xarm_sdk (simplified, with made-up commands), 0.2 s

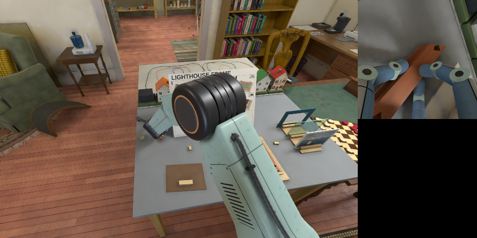R 624 222 27, 68 1 -73, 38 -86 34, 21, tips 0 -24 146, 10 6 142, -16 12 145. Base. Camera 53 197 659, 69 -11 -72, -17 -99 0
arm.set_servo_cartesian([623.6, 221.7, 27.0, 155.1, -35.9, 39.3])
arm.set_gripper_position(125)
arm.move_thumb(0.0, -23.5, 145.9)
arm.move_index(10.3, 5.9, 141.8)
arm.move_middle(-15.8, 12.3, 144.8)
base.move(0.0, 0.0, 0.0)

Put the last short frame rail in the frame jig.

arm.set_servo_cartesian([623.8, 222.7, 31.0, 155.1, -35.9, 39.8])
arm.set_gripper_position(31)
arm.move_thumb(0.0, -13.5, 141.9)
arm.move_index(8.7, 4.7, 141.2)
arm.move_middle(-10.0, 1.4, 141.0)
base.move(0.0, -0.2, 0.0)
